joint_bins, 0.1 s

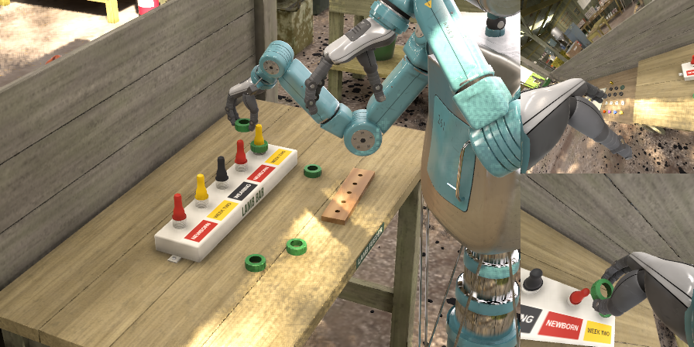R joints 33 8 18 110 -24 -106 25, 479 -447 171, 0 0 -100, 52 -85 0, 40, tips 15 20 124, 24 74 125, 6 75 125. L joints 115 45 -54 100 81 -114 49, 458 250 530, 0 0 -100, -100 0 0, 96, tips 15 12 123, 21 -106 124, 4 -106 125. Torso joints 333. Base. Camera 885 1430 1087, -20 -85 -48, -97 24 -2

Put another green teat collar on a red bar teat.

125 128 127 126 131 132 129 65 128 128 128 128 128 128 128 128 128 128 128 128 128 128 128 128 255 128 128 128 128 128 128 128 128 128 128 128 128 128
